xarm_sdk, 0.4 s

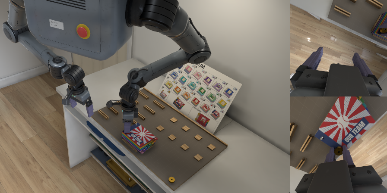R 161 -117 73, 0 0 -100, -91 -42 0, 26. L 93 84 165, 17 -3 -99, -22 -98 0, 94. Base. Camera -803 -502 1053, 76 24 -60, 36 -93 8
right.set_servo_cartesian([161.4, -116.9, 72.8, 179.9, -0.1, -65.2])
right.set_gripper_position(232)
left.set_servo_cartesian([92.8, 84.2, 165.1, -179.7, -9.9, -12.6])
left.set_gripper_position(850)
base.move(0.0, 0.0, 0.0)

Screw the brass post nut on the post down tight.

right.set_servo_cartesian([161.6, -117.0, 72.8, 179.9, -0.1, -76.3])
right.set_gripper_position(4)
left.set_servo_cartesian([92.7, 84.2, 165.2, -179.8, -9.9, -12.6])
base.move(0.0, 0.2, 0.0)
